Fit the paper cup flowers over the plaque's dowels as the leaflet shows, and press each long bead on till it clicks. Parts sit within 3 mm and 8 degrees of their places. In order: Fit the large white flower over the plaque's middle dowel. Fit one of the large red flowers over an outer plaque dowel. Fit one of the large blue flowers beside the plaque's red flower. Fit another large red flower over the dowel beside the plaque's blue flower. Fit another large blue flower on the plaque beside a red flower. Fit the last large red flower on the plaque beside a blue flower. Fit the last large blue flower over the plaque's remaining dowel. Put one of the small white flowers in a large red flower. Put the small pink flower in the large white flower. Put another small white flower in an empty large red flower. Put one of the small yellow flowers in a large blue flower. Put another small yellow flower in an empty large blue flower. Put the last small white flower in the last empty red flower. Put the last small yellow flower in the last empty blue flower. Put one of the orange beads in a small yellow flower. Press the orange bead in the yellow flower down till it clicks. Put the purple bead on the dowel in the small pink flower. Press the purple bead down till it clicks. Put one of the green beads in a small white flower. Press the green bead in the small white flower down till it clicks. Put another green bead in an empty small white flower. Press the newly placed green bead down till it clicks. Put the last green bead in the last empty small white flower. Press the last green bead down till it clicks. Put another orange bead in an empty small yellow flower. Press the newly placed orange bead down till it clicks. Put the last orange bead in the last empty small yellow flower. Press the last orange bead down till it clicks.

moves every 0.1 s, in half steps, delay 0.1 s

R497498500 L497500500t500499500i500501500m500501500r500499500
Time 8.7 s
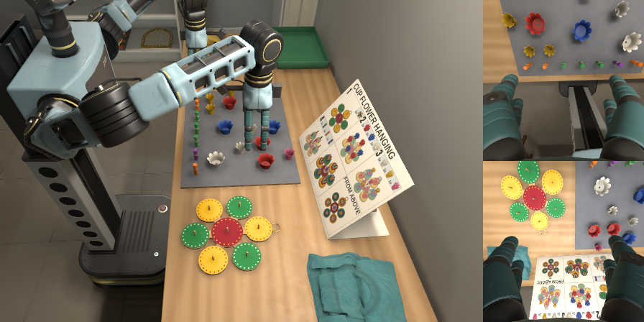C549 R512637400500600500497500600112t519434631i519566631m481566631r481434631e447596361 L469655489500600500503500400112t519566631i519434631m481434631r481566631e432612554

R486496492 L509498505501502493500t500488500i500512500m500512500r500488500
R468494480 L526498515501504483500
R444488464 L546498526501508470500t500489500i500511500m500511500r500489500
R421484451 L564500535500512457500t500497501i500505501m500505501r500495501
R403480440 L581500545499516446500t500486501i500521501m500521501r500479501
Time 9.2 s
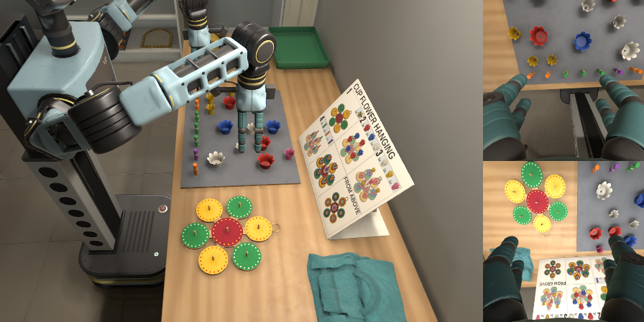C549 R505636395500600500497500600112t519434631i519566631m481566631r481434631e442595353 L475655492513599500500500400090t519553632i519447632m481447632r481553632e429614557

R389478431 L595502554498518438500t500495500i500508501m500508501r500492501
R381476425 L600504557496518434500t500484499i500524499m500524499r500476499
R376476424 L597504558496518434500t500505499i500492498m500492498r500508498
R380476427 L584506552495516441500t500507499
R387478430e422538431 L568506543495514451500
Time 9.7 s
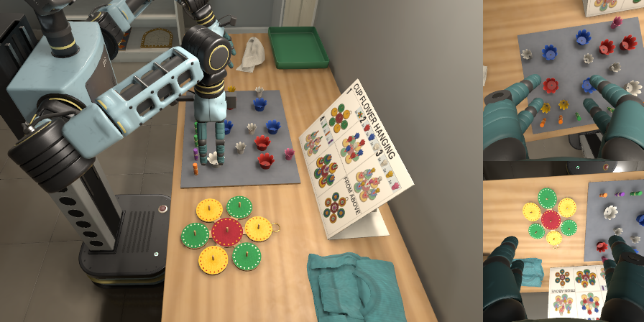C549 R485632383501600501497500600112t519434631i519566631m481566631r481434631e429597338 L494655501548588494489499401068t519544632i519460632m481460632r481540632e422620563

R401482438 L547506531497510465500
R418486449 L527504518
R441490465 L511502509r500501500
R466494479
hold
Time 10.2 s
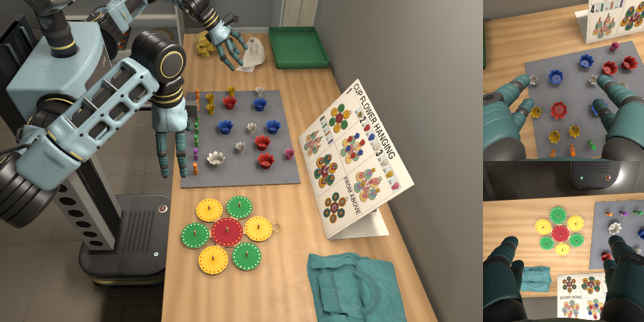C549 R469629372501600501497499600112t519434631i519566631m481566631r481434631e416605326 L502656506563577489483500401085t519550631i519450631m481450631r481550631e415626567

hold
hold
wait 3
R496498499
R494498501 L497498500
hold
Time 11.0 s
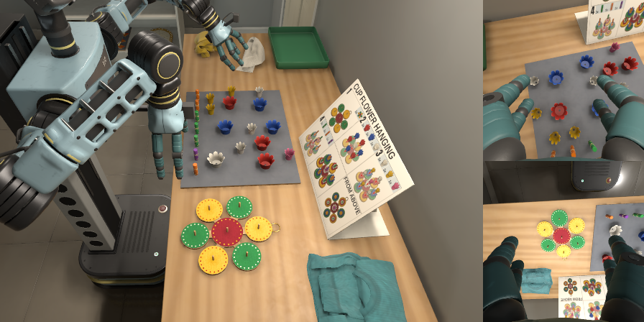C549 R467629371500600500497500600112t519434631i519566631m481566631r481434631e415606326 L502656506563577490483500401085t519550631i519450631m481450631r481551631e415626567

hold
hold
hold
B500497500
B499488500
L498498496 B499477500
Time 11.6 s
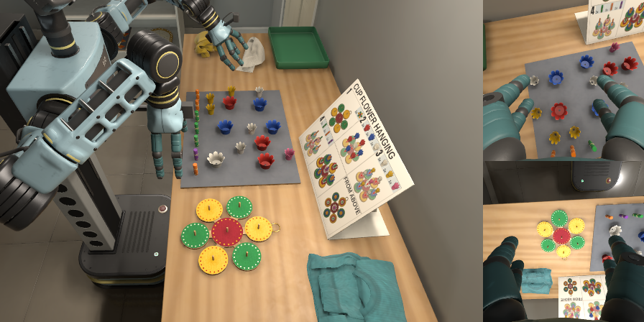C549 R467628371500600500497500600112t519434631i519566631m481566631r481434631e415606323 L502656506563577489483500401085t519550631i519450631m481450631r481551631e415626565

B498466499
B498456499
B497448499
B497442499
B497439499
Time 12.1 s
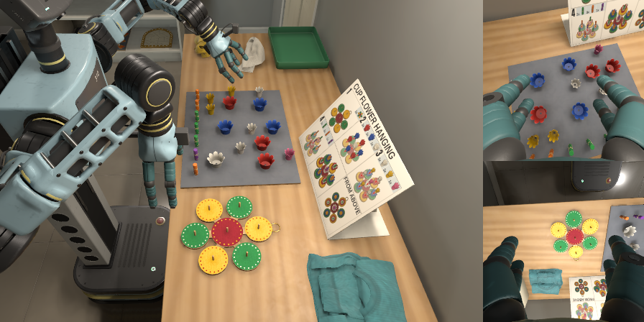C549 R467629347500600500497500600112t519434631i519566631m481566631r481434631e414606298 L502656482563577489483500401085t519550631i519450631m481450631r481551631e415626539

B497437499
B497438499
B497442499
B497448499
B497455499
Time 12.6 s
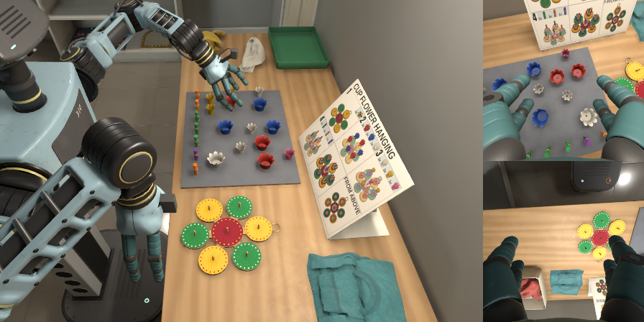C549 R466629313500600500497500600112t519434631i519566631m481566631r481434631e413606266 L501656447563577489483500401085t519550631i519450631m481450631r481551631e415626507

L497500508498500499500 B498463500
B499474500
B499486500
hold
hold
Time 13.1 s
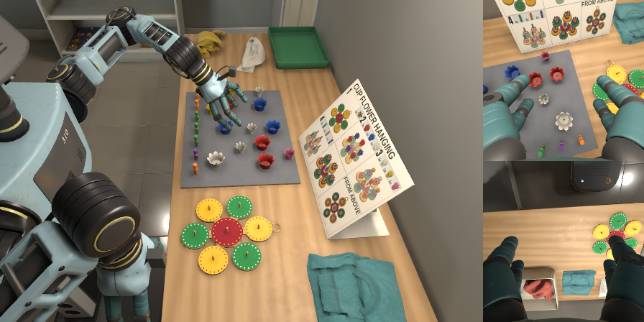C549 R465629298500600501497499600112t519434631i519566631m481566631r481434631e413605254 L501656432563577489483500401085t519550631i519450631m481450631r481551631e414626495

hold
hold
hold
hold
hold
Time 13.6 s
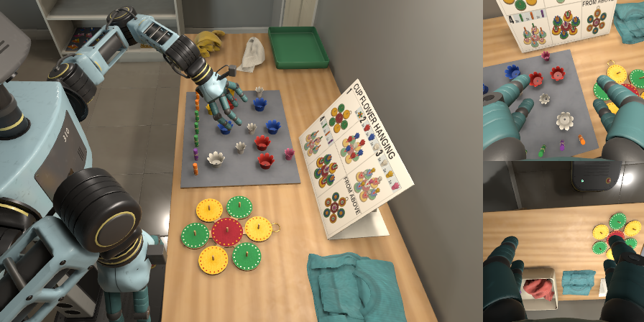C549 R465629299500600500497500600112t519434631i519566631m481566631r481434631e412606254 L501656433563577489483500402085t519550631i519450631m481450631r481551631e414626495

hold
L490516503501502506500t500495500i500505500m500505500r500495500
L482534501503504510500i500506500m500506500
L472558501503508515500t500495500r500495500
L465574503504510518500t500495500i500506500m500506500r500495500
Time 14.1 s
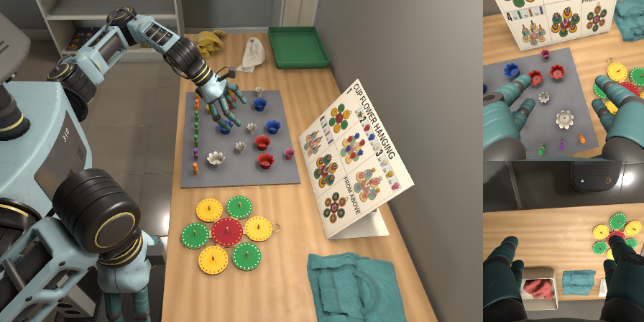C549 R465629299500600500497500600112t519434631i519566631m481566631r481434631e412606254 L499659433561579489482500402077t519546631i519454631m481454631r481547631e414627495

L460592502504510521500t500499500i500501500m500501500r500499500
L458604502506510522500t500492500i500513500m500513500r500487500
L459612504506510522500t500498500i500502500m500502500r500497500
L463614502504510521500t500491499i500514499m500514499r500487499
L469610501504508518500t500501500i500497500m500497500r500502500
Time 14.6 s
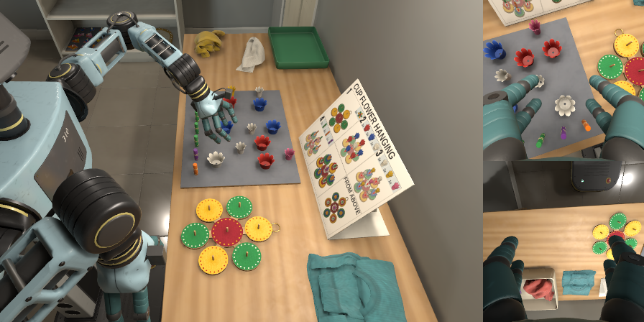C549 R465629299500600500497500600112t519434631i519566631m481566631r481434631e412606254 L492679434548587488475500403062t519540631i519462631m481462631r481539631e412632496

L474602500503506512500
L482586501503504510500
L487570500e511510499
L492544501e508504499
L494524501e506500499
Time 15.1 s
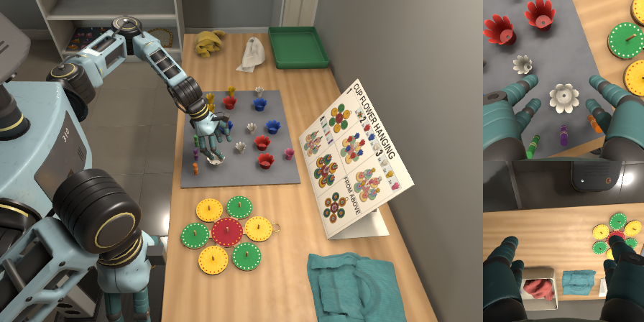C549 R465629299500600500497500600112t519434631i519566631m481566631r481434631e412606253 L488697434541590488471500404065t519540631i519460631m481460631r481540631e414635496

hold
hold
hold
hold
L501514498
L504530495t500494500i500506500m500506500r500494500
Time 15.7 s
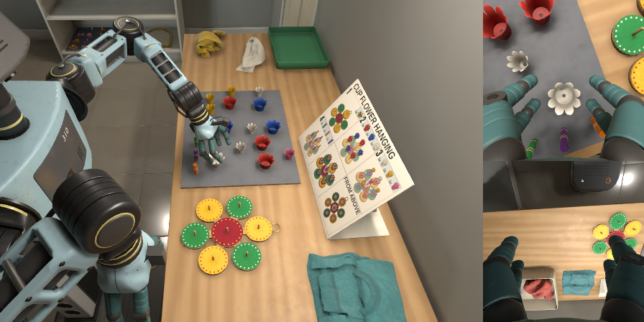C549 R465629299500600500497500600112t519434631i519566631m481566631r481434631e412606253 L488699434540591488471500404065t519541631i519459631m481459631r481540631e414635496

L504546495t500498500i500502500m500502500r500498500
L502552497t500495500i500508500m500508500r500492500
L498548499t500495500i500505500m500505500r500495500
L497540500i500505500m500505500r500495500
L497526500t500495500i500505500m500505500r500495500
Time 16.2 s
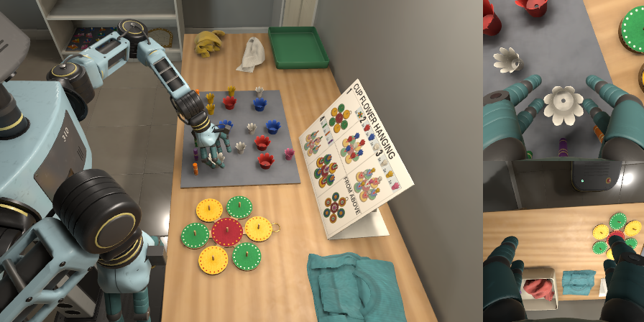C549 R465629299500600500497500600112t519434631i519566631m481566631r481434631e412605253 L488708433540591488471500404052t519534631i519466631m481466631r481534631e417637495

Lt500498500i500503500m500503500r500497500
Lt500495499i500508499m500508499r500492499
Lt500498500i500503500m500503500r500497500
Lt500495500i500508499m500508499r500492499
Lt500499500i500502500m500502500r500498500
